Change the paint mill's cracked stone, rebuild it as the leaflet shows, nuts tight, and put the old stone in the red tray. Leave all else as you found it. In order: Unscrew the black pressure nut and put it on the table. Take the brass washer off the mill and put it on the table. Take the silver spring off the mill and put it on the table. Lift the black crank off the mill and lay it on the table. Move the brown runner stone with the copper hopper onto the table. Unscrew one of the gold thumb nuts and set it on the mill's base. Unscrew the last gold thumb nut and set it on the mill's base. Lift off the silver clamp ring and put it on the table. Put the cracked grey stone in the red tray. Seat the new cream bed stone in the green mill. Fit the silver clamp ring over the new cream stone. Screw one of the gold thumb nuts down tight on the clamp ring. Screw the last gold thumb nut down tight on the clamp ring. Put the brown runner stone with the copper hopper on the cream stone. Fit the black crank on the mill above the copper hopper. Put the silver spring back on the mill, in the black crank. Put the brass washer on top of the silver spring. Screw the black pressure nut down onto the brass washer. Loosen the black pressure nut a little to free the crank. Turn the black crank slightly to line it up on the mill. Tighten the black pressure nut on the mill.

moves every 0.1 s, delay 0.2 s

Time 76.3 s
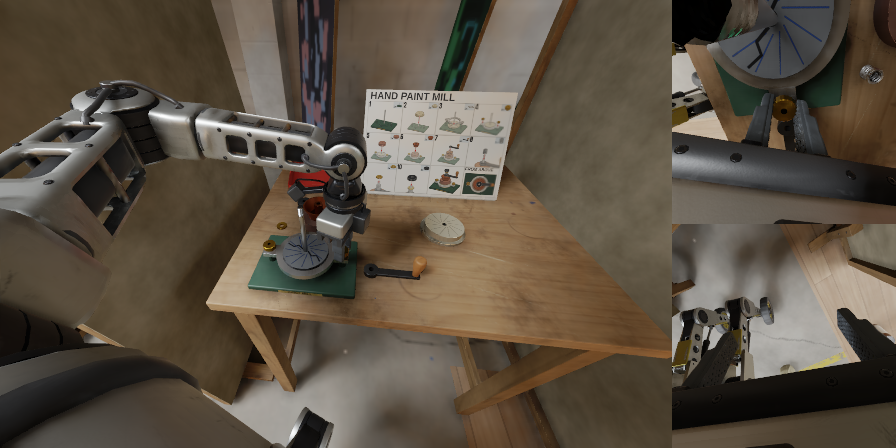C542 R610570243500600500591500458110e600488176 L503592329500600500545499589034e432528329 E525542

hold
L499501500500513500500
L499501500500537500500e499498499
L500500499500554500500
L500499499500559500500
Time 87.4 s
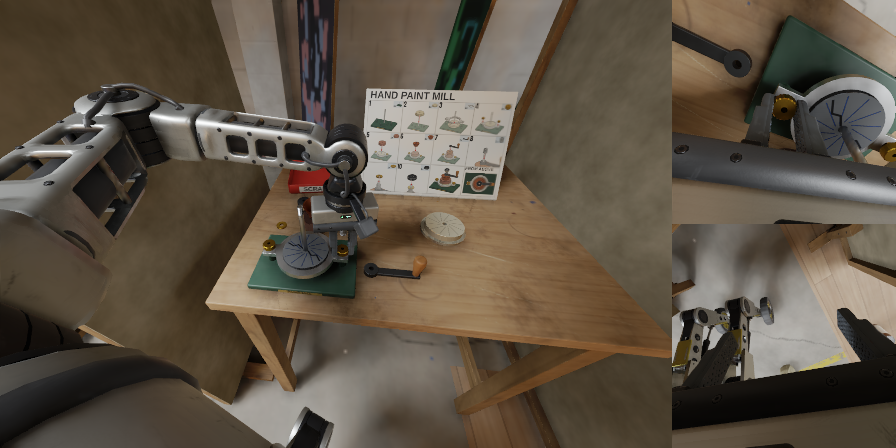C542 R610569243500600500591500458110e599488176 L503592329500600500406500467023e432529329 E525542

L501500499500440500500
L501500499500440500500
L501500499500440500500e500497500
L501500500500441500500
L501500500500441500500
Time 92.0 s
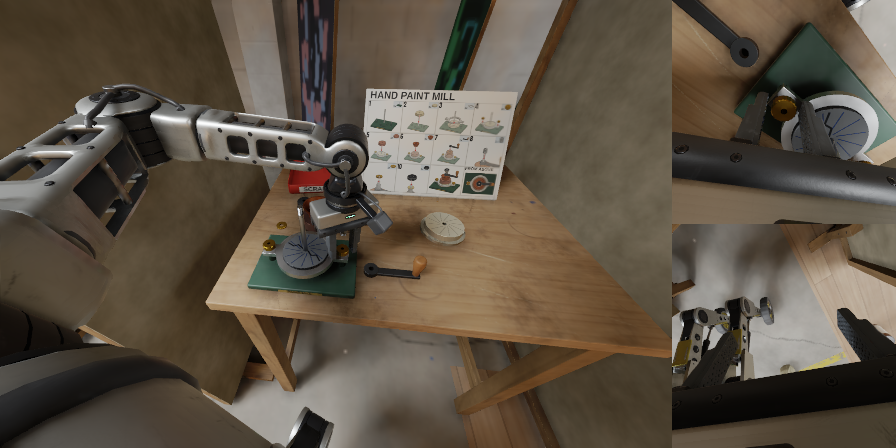C542 R610569243500600500591500458110e599488176 L503592328500600500401500483035e432529329 E525542

L500500500500560500500
L500500500500560500500e501499500
L500500500500556500500
L500500500500540500500
L500500500500523500476
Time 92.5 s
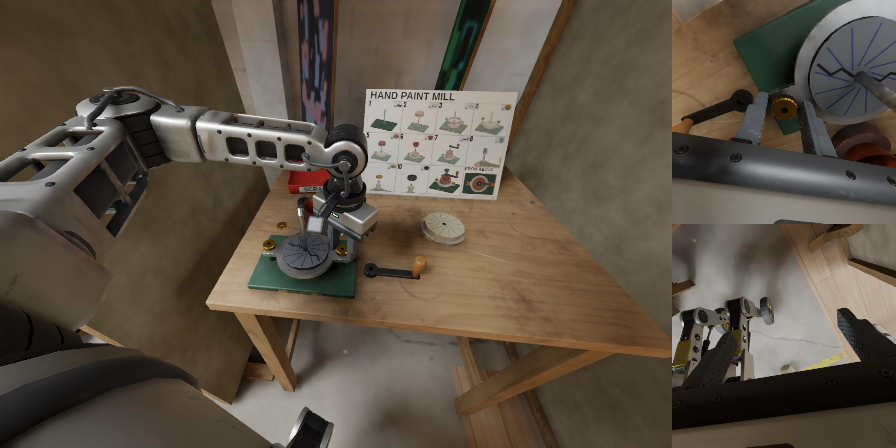C542 R610570243500600500591500458110e600488177 L503592329500600500442500581035e431530329 E525542

L500500500500510500500
hold
hold
L500500500500495500500
L500500500500475500500
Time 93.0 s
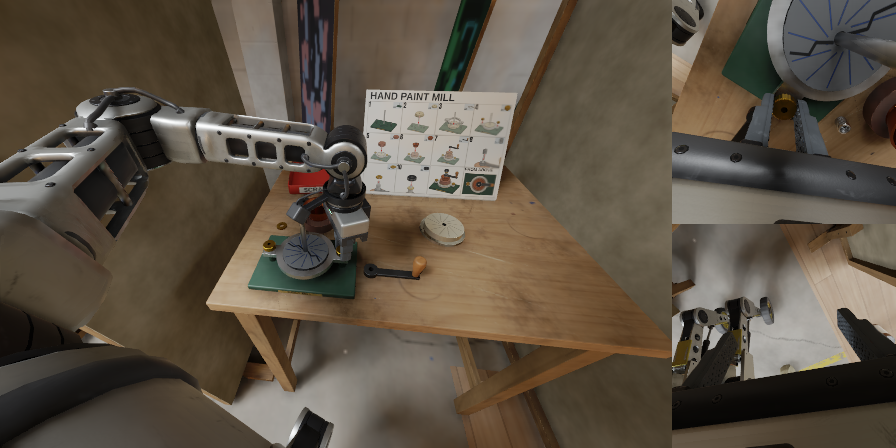C542 R610570243500600500591500458110e600488177 L503592329500600500469500595023e431530329 E525542

L500500500500453500500e502497500
L500500500500442500500
L500500499500440500500
L500500499500441500500
L500500499500441500500e501498500
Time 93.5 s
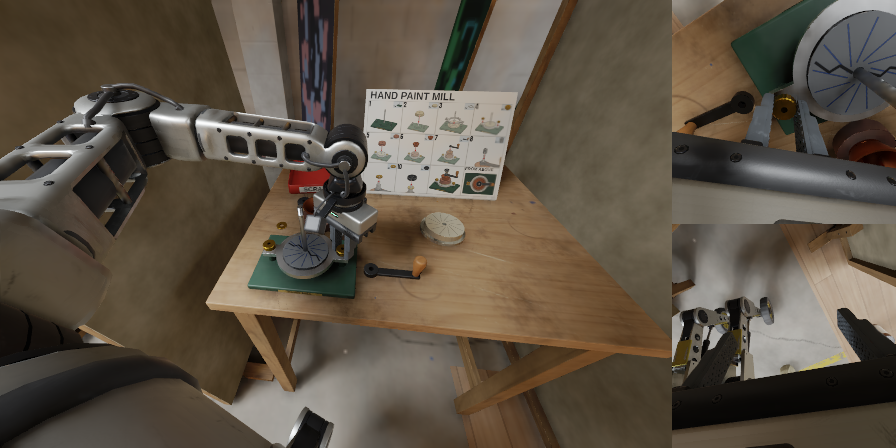C542 R610569243500600500591500458110e599488176 L503592329500600501415500552023e431529329 E525542

L500500499500440500500
L500500499500440500500
L501500499500440500500
L501500499500440500500e500497500
L501500499500441500500
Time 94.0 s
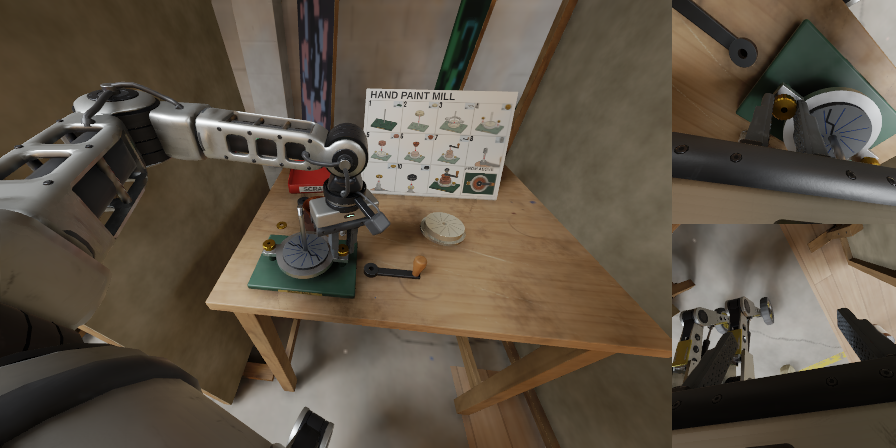C542 R610569243500600500591500458110e599488176 L503591329499600500416500446023e432529329 E525542

L501500499500441500500
L501500499500440499500
L501500500500440499500
L501500500500440500500e501497500
L501500500500440500500
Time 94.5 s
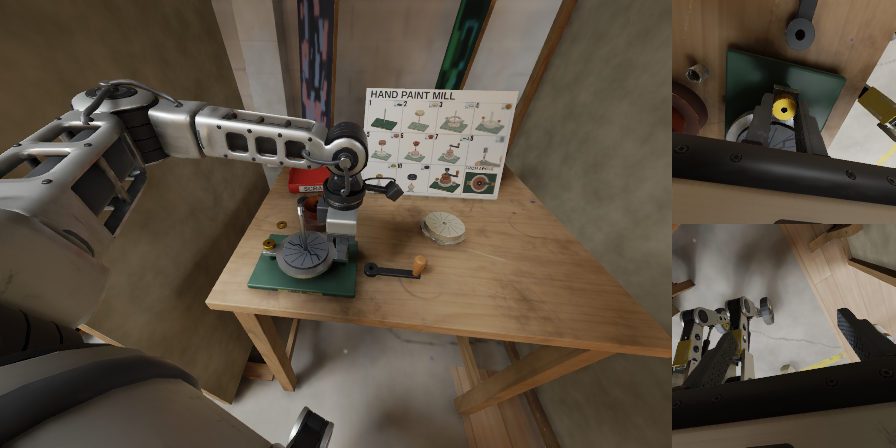C542 R610569243500600500591500458110e599488176 L503591328500600500512500401023e431529329 E525542

L501500500500441500500
L501500500500441500500
L501500501501440500500e500497500
L501500501500440500500
L501500501500440500500
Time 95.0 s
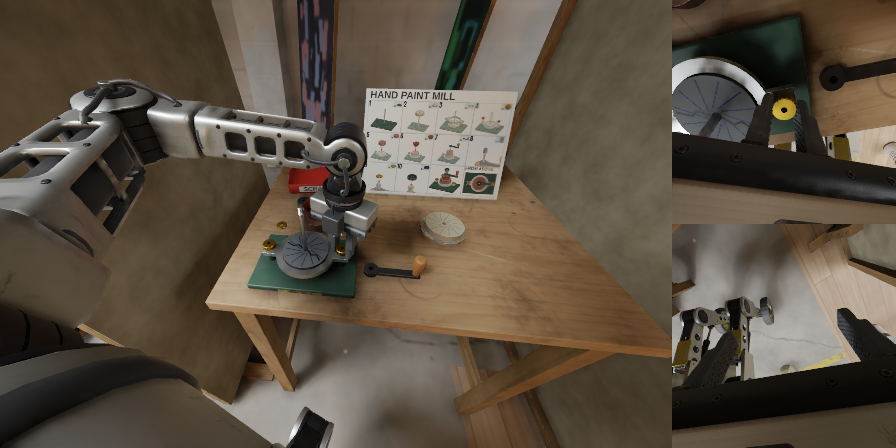C542 R610569243500600500591500458110e599488176 L503591328500600499595500468023e431528329 E525542

L501500501500440500500
L500500501500440500500e502498500
L500500501500443500500
L500500501500460500500
L500500501500478500500
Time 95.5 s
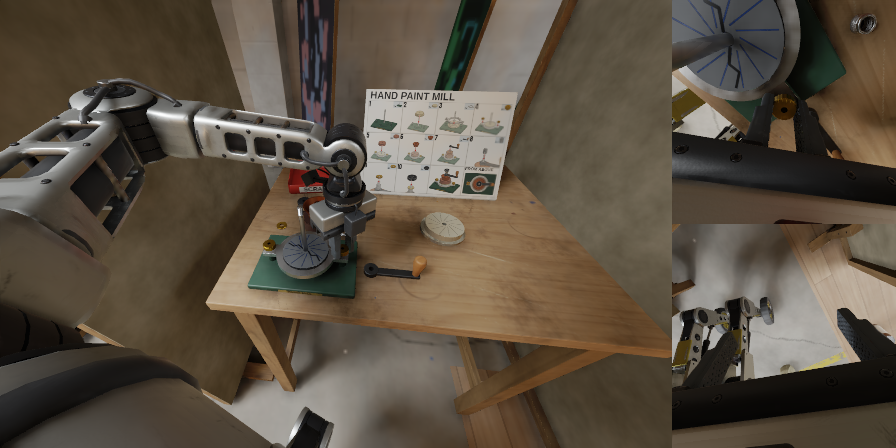C542 R610570243500600500591500458110e600488177 L503592328501600500570500571023e431528329 E525542

L500500500500490500500
hold
hold
L500500500500500500512
hold
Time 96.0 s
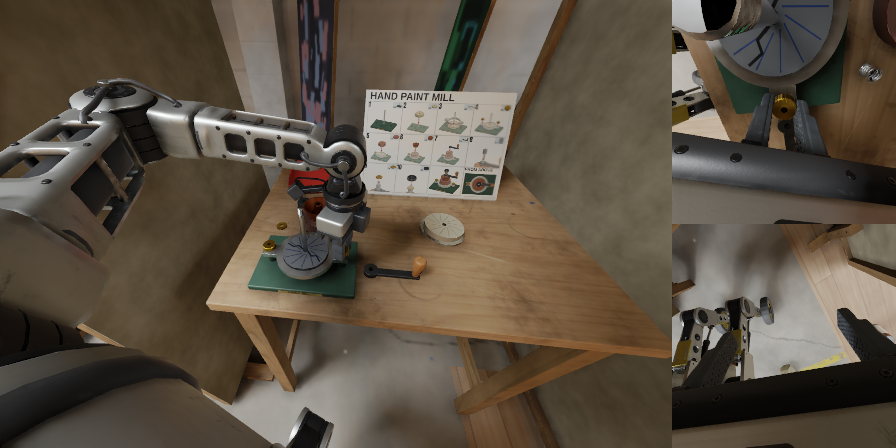C542 R610570243500600500591500458110e600488177 L503592328501600500545500589023e431528329 E525542

hold
hold
L500500500500504500500
L500500500500524500500
L500500500500544500500e502499500
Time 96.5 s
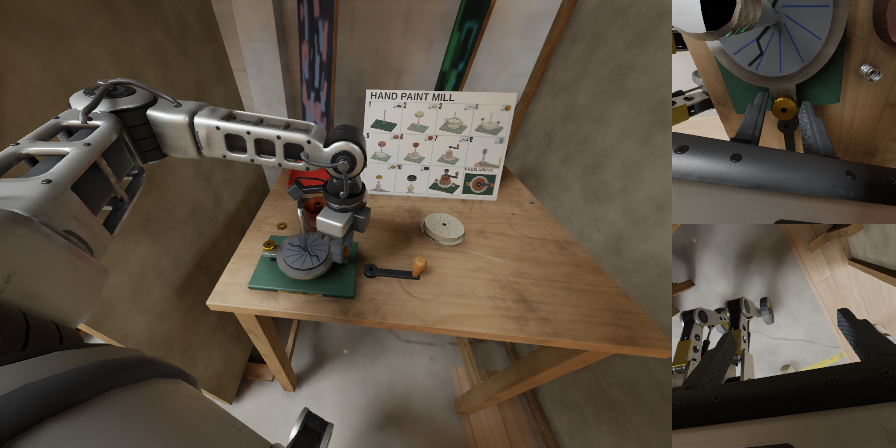C542 R610570243500600500591500458110e600488177 L503592328501600500546500589035e431528329 E525542

L500500500500553500500
L500500500500555500500
L500500500501556500500
L500500500501556500500e500499500
L500500500500556500500
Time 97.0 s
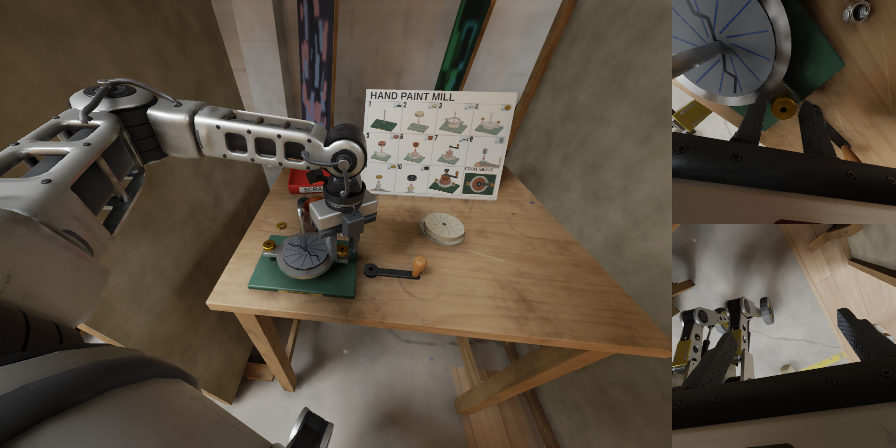C542 R610570243500600500591500458110e600488176 L503592328500600499597500524035e431528329 E525542

L500500500500556500500
L500500500500555500500
L499500500500555500500
L500501500500556500500e501499500
L500501500500556500500
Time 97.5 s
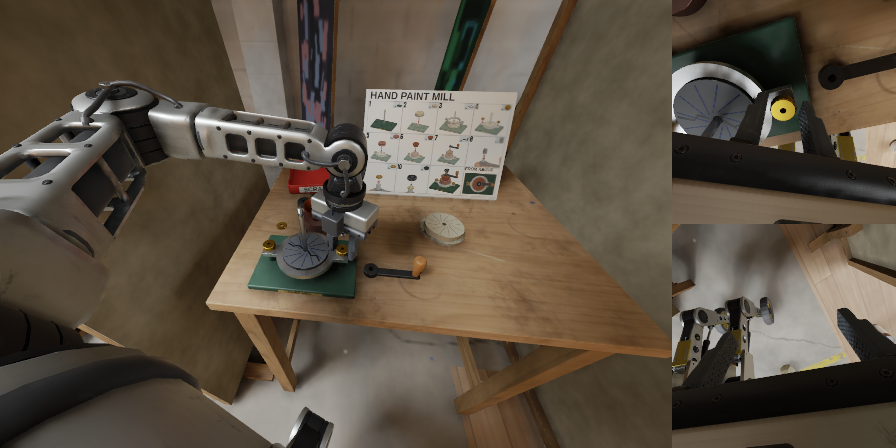C542 R610570243500600500591500458110e600488176 L503591328500600500569500428035e431529329 E525542

L500500500500555500500
L500499500500555500500
L500500500500556500500
L500500500500556500500e501498500
L500500500500555500500
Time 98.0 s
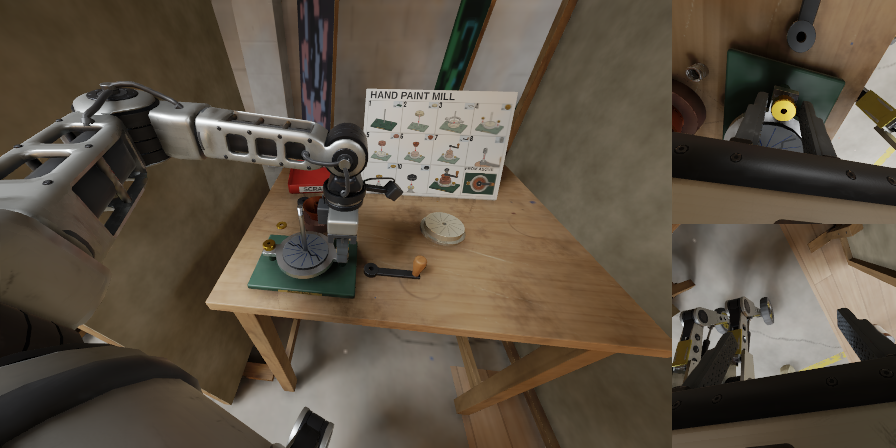C542 R610569243500600500591500458110e599488176 L503591328500600500472500404035e432529329 E525542

L500500500500555500500
L500501500500556500500
L500500500500556500500
L500499500500555500500e501499500
L500500501500552500500
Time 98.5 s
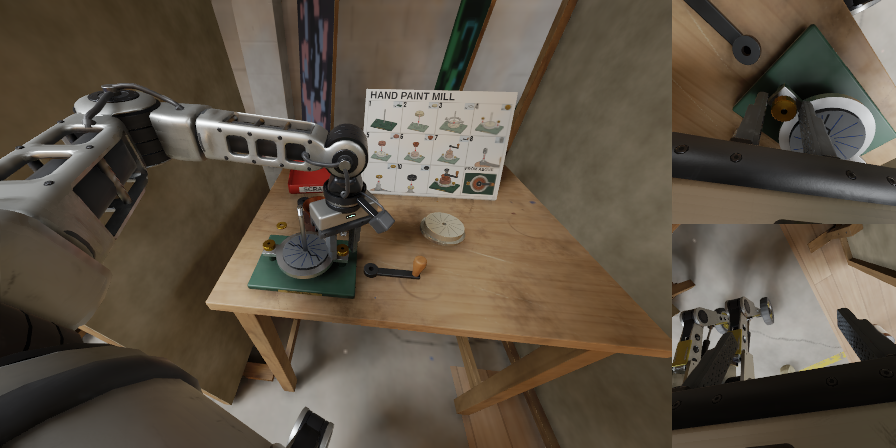C542 R610569243500600500591500458110e599488176 L503592328500600500403500477035e432530329 E525542

L500500501500538500500
L500500500500522500476
L500500500500510500500
hold
hold
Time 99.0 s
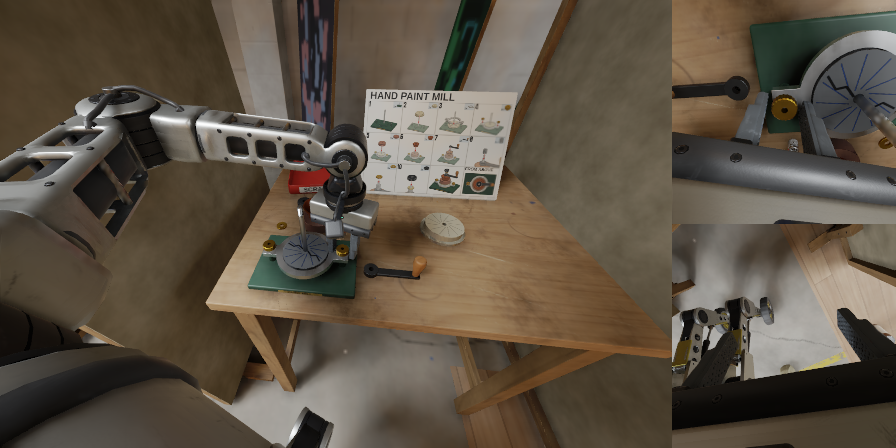C542 R610570243500600500591500458110e600488177 L503592329500600500411500545024e431530329 E525542

L500500500500496500500
L500500500500476500500
L500500500500455500500e502498500
L500500500500446500500
L500500500500445500500
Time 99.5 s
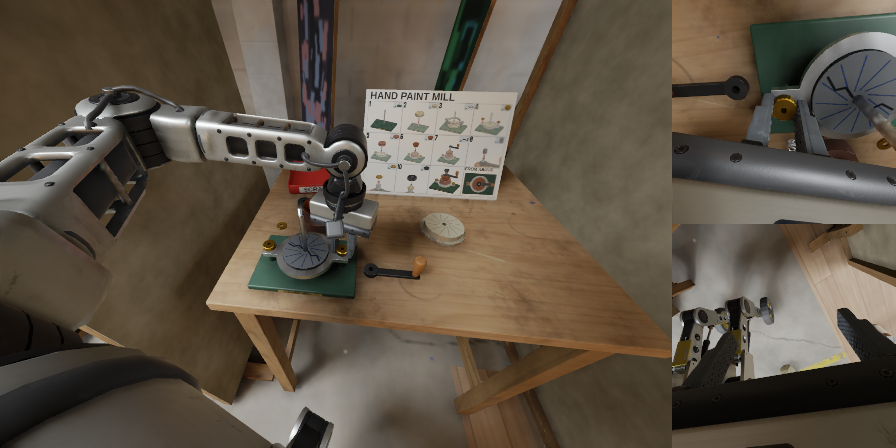C542 R610570243500600500591500458110e600488176 L503592329500600500403500523023e431530329 E525542

L500500500500445500500
L500500500500445500500e502498500
L501500500500444500500
L501500500500444500500
L501500500500444500500e501497500
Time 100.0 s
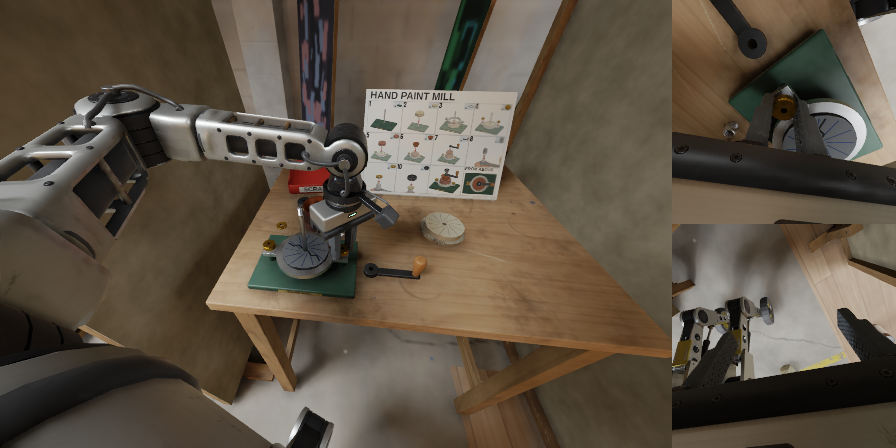C542 R610569243500600500591500458110e599488176 L503591329500600500431500428023e432529329 E525542

L501500500500444500500
L501500500500445500500
L501500500500445500500
L501500500500444500500
L501500500500444500500e501498500
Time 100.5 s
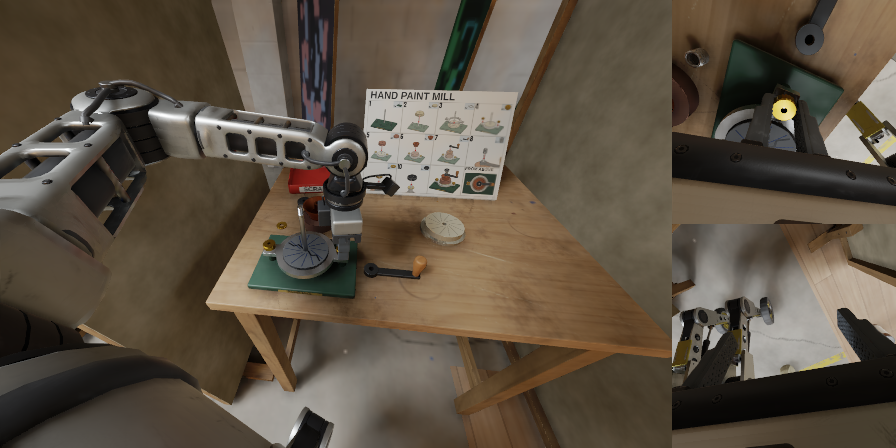C542 R610569243500600500591500458110e600488176 L503591328500600500528500404023e432529329 E525542

L501500500500444500500
L501500500500445500500
L501500500500445500500e501498500
L501500500500444500500
L500500500500444500500
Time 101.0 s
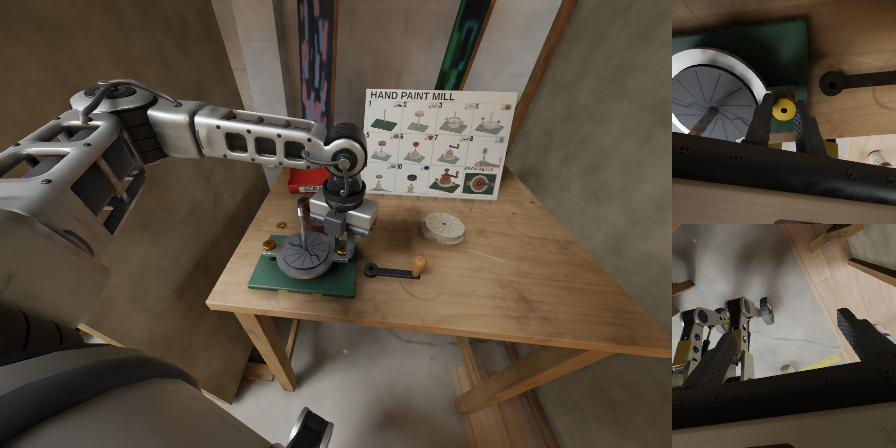C542 R610569243500600500591500458110e599488176 L503591328500600500597500476023e432528329 E525542

L500500500500445500500
L500499500500445500500e500497500
L500498500500447500500
L500498500500462500500
L500498500500478500500
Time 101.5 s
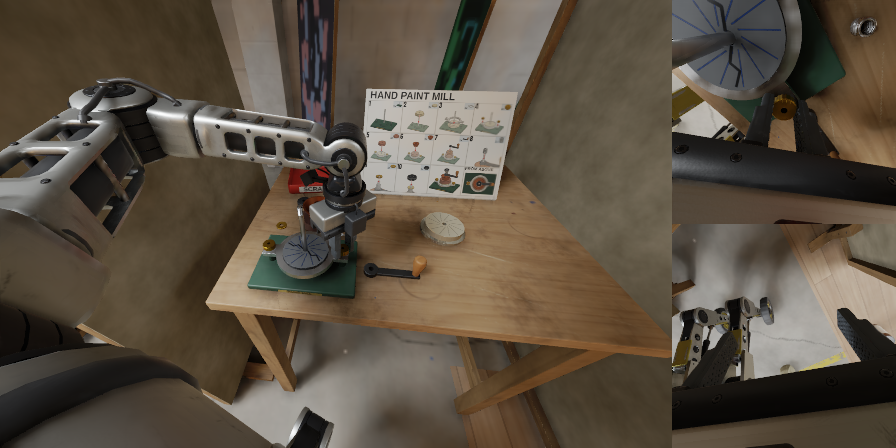C542 R610570243500600500591500458110e600488177 L503591328501600500569500572023e431527329 E525542

L500498500500490500500
hold
hold
L500494500
L500488500500503500500
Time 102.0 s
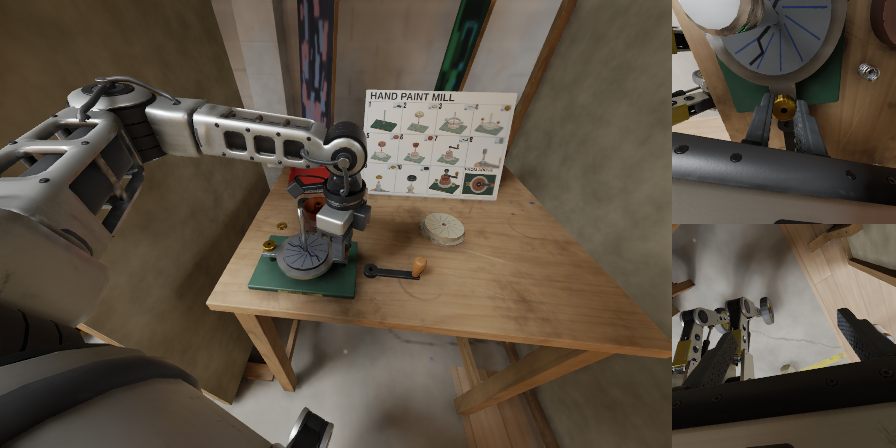C542 R610570243500600500591500458110e600488177 L503591328501600500545500589023e431527329 E525542

L500486498500515500500
L500489495500529500500
L501494493500541500500e501495499
L501498491500548500500
L501501490500551500500
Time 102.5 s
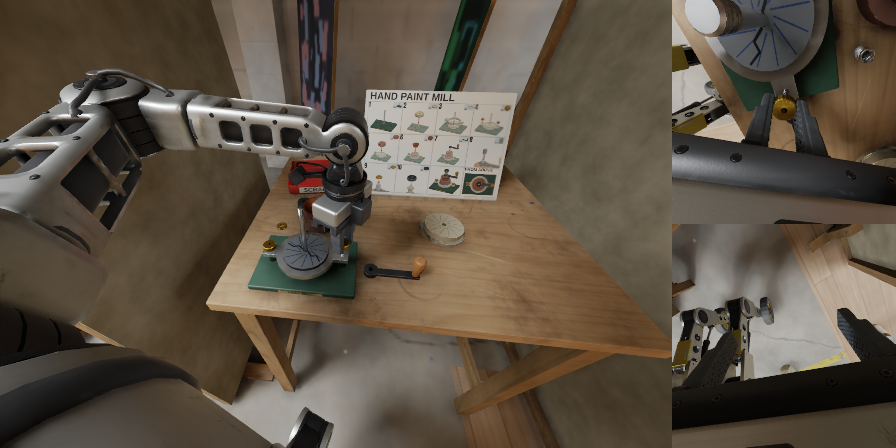C542 R610570243500600500591500458110e599488176 L503585327501600500570499572023e431525328 E525542

L501504491500552500500
L501506491500552500500
L501506491500552500500
L500507491500552500500e501503501
L500508492500552500500e502502501
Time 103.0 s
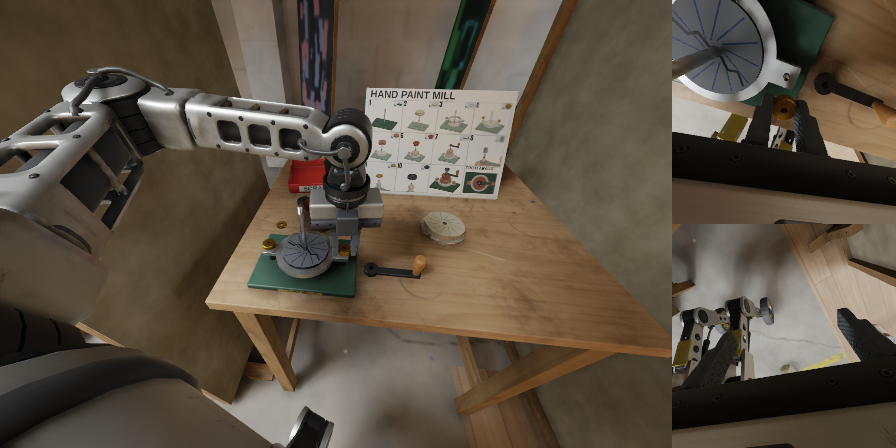C542 R610569243500600500591500458110e599488176 L504586322500600500599500483023e432526329 E525542

L501510491500552500500e504502501
L501512491500552500500
L501513492500551500500
L501516492500547500500
L500518494500533500500
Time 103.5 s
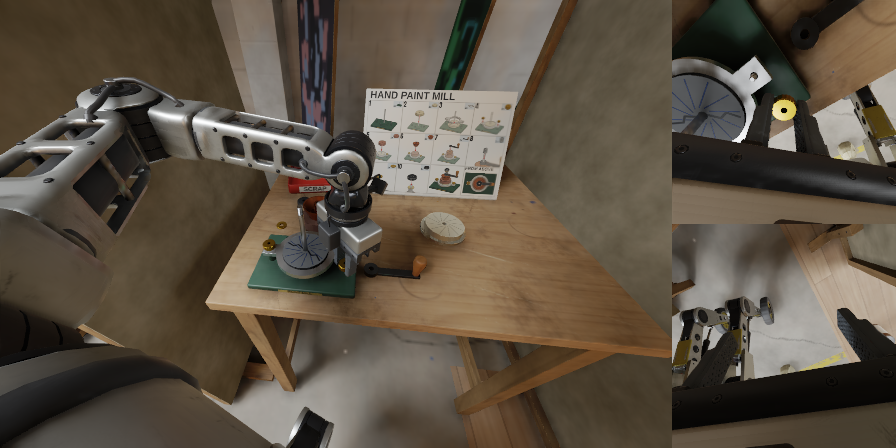C542 R610569243500600500591500458110e599488176 L504592317500600500541500409023e434529329 E525542

L500517497500516500500
L500512499500506500500
L500507500
hold
hold
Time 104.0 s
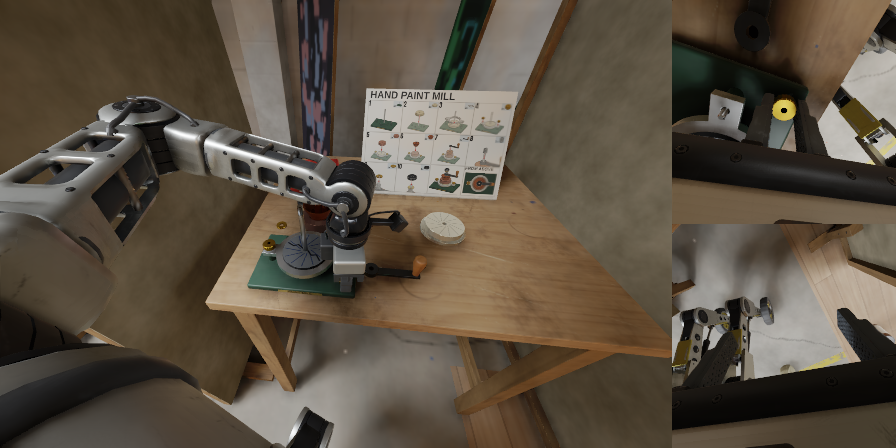C542 R610569243500600500591500458110e599488176 L504600315499600500500500400023e435533330 E525542

hold
L500500500500500500513
hold
hold
hold
L500497500
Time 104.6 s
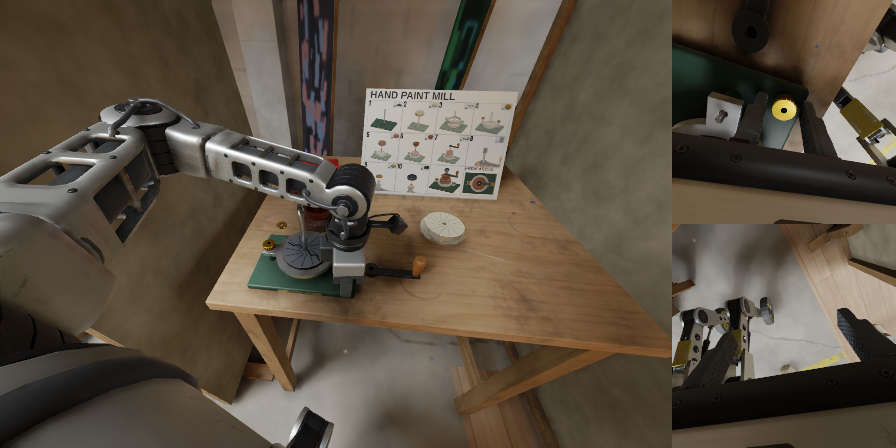C542 R610569243500600500591500458110e599488176 L504600315500600500500500400036e435533330 E525542

L500492500
L498483501500503500500
L495474503500508500500
L488464506500517500500
L480456508499529500500
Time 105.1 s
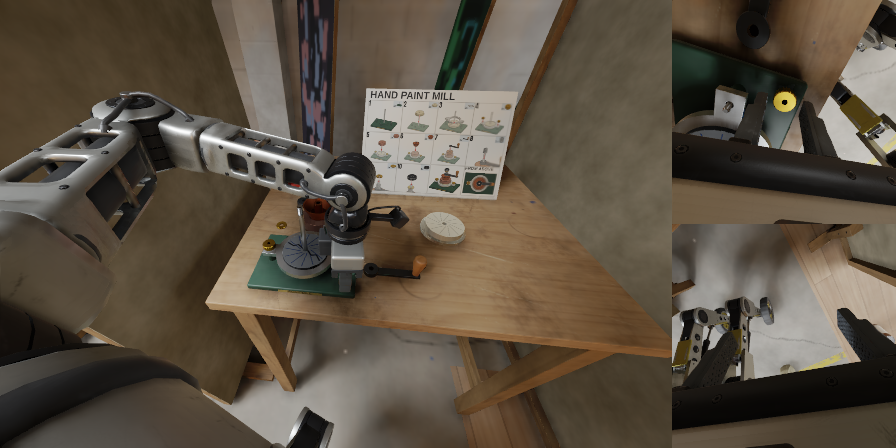C542 R610569243500600500591500458110e599488176 L503593316500600500494500400036e433530329 E525542

L474452511499539500500e470480488
L470452513500545500500e469481485
L467454514500549500500
L466458515500550501500
L466466515500551501500
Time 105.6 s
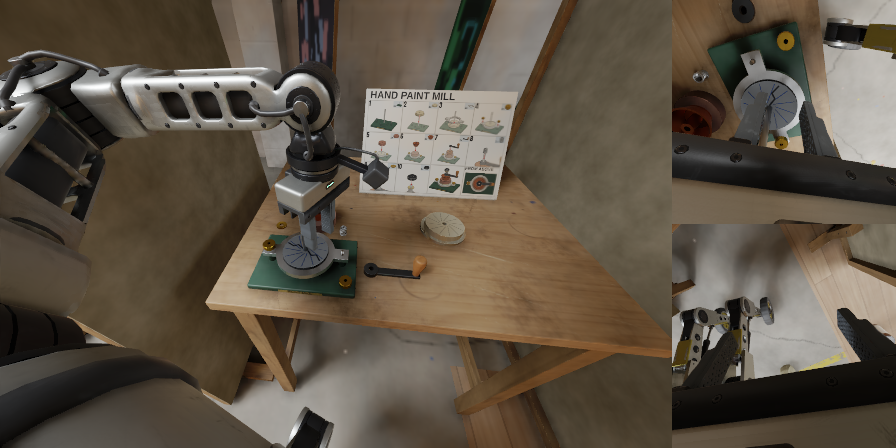C542 R610569243500600500591500458110e599488176 L489568322500600500429500430036e417521322 E525542

L467475515500551501500
L467488515500549501500
L469503514500547501500
L473522512500541500500e479512484
L480540509500531500500
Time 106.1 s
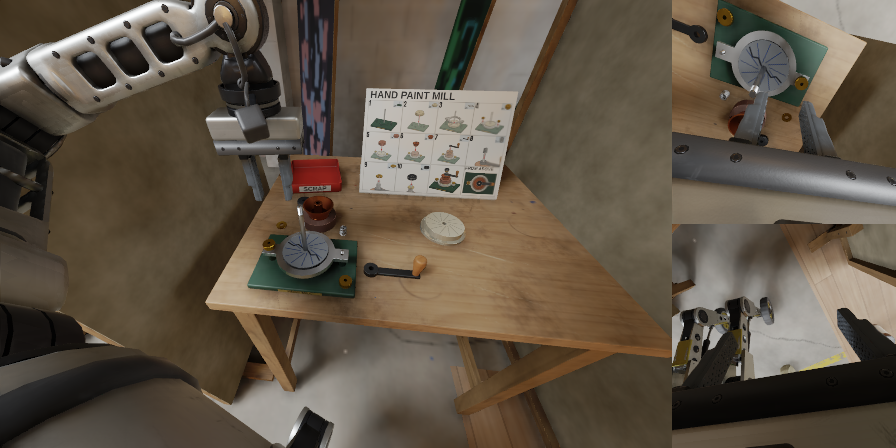C542 R610569243500600500591500458110e599488176 L471557330500600500401500514036e404524315 E525542

L487548506500521500500
L493545503500511501500
L497535501501505500500
L499524500
L500514500500500500500
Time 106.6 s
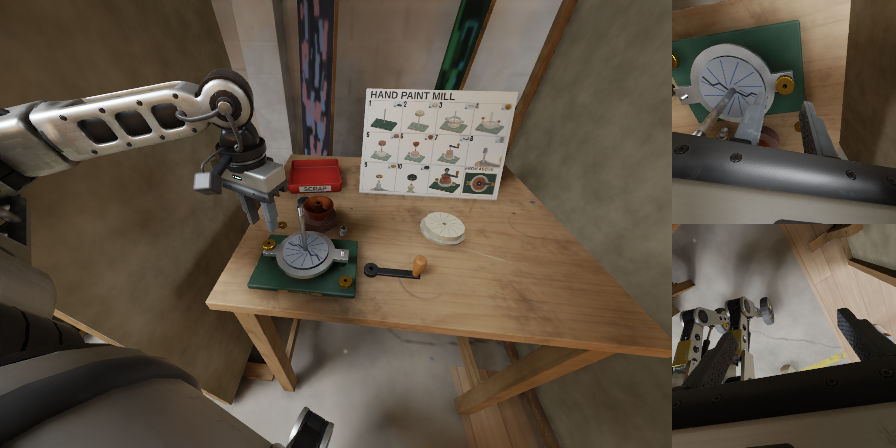C542 R610569243500600500591500458110e599488176 L465580333500600500412500548036e397531309 E525542

L500506500
hold
hold
L500504500
L500509500
L500514500
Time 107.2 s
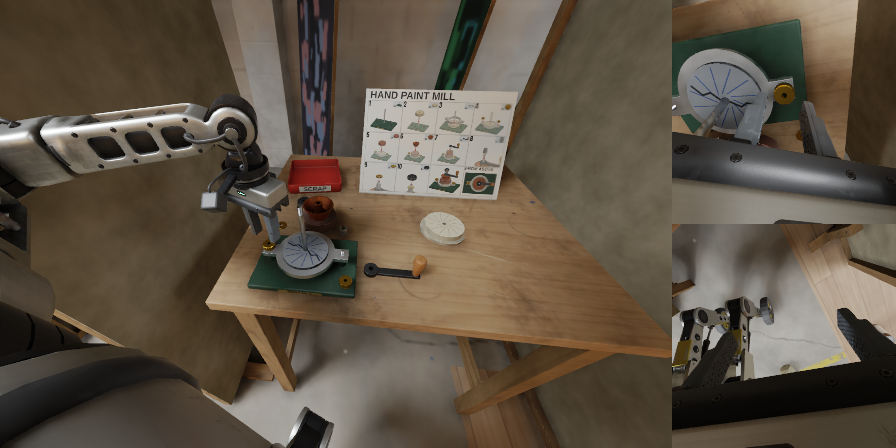C542 R610569243500600500591500458110e599488176 L464583333500600500412500548036e397533309 E525542

L500517500
L500515500
L500510500
L500506500
hold
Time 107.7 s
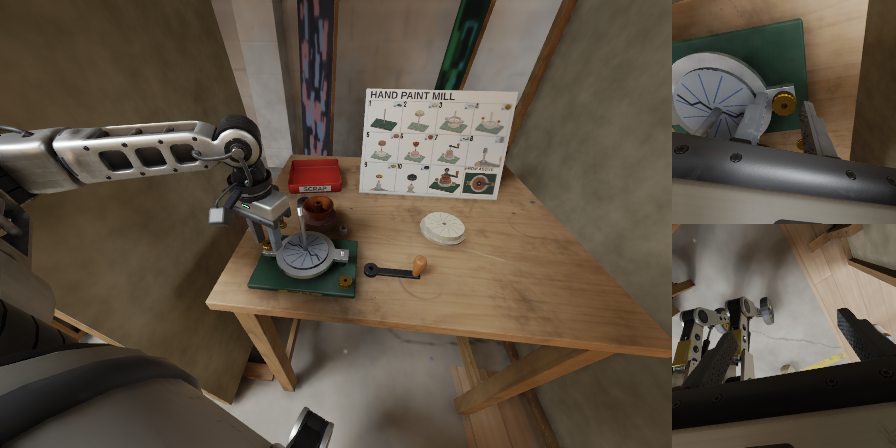C542 R610569243500600500591500458110e599488176 L464591333500600500412500548036e397534309 E525542

L500501500
hold
hold
L500501500
L500501500500500500475
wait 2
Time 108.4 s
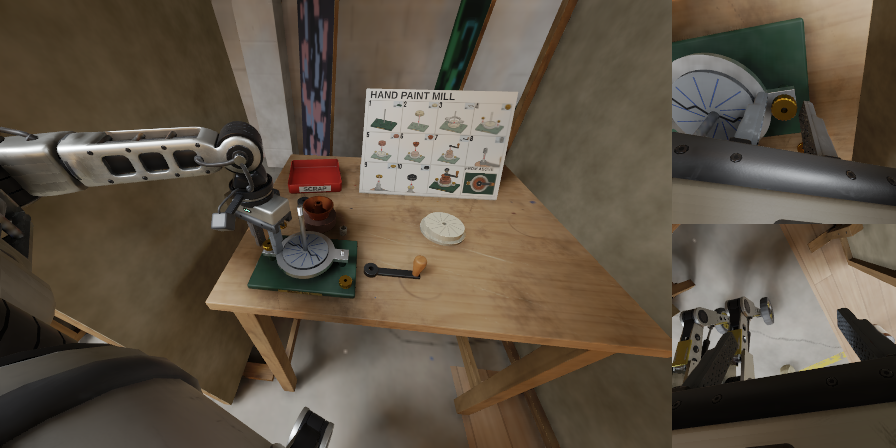C542 R610569243500600500591500458110e599488176 L464592333500600500412500548035e397535309 E525542

hold
L500500500500496500500
L500500500500477500500
L500500500500456500500e500498501
L500500500500447500500
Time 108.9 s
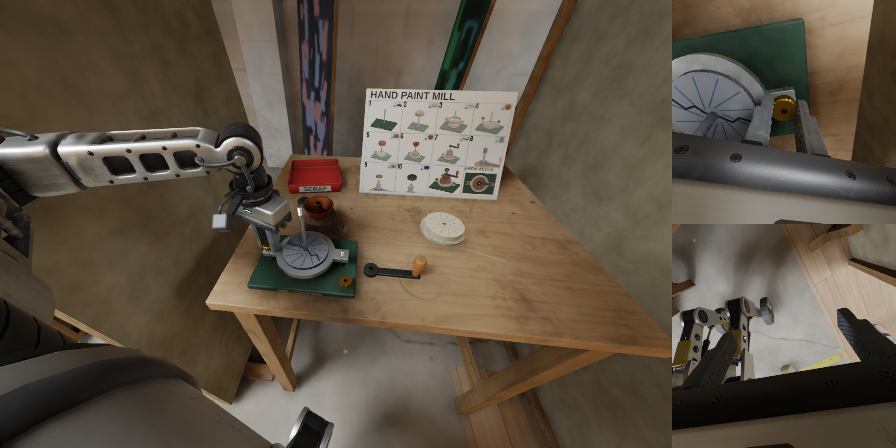C542 R610569243500600500591500458110e599488176 L464592333500600500409500542023e397535309 E525542

L500500500500445500500
L500500500500445500500
L500500500500445500500
L500500500500445500500
L500500500500445500500e499498500
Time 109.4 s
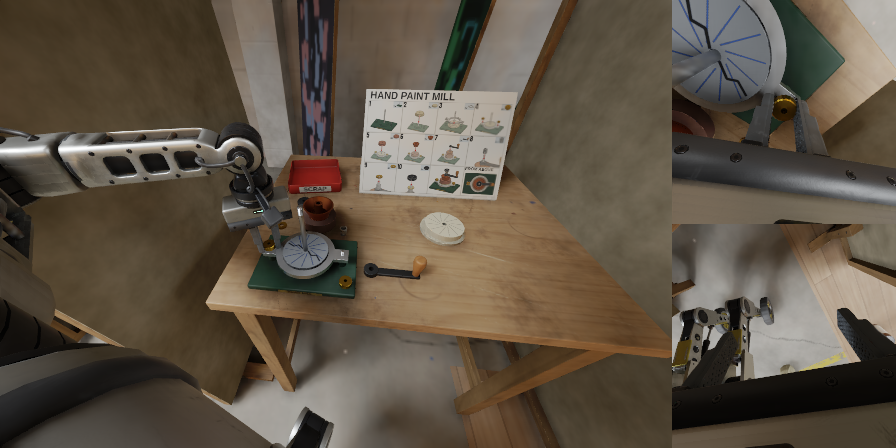C542 R610569243500600500591500458110e600488176 L464592333500600500415500447023e397535309 E525542

L500500500500445500500
L500500500500445500500
L500500500500445500500
L500500500500445500500
L500500500500445500500e500498501
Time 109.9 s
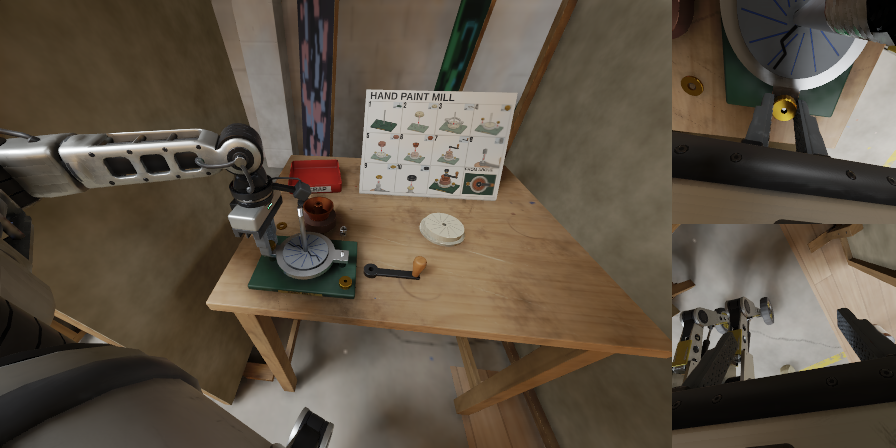C542 R610570243500600500591500458110e600488177 L464593333500600500503500400023e396535308 E525542

L500500500500445500500
L500500500500444500500
L500500500500444500500
L500500500500445500500
L500500500500445500500
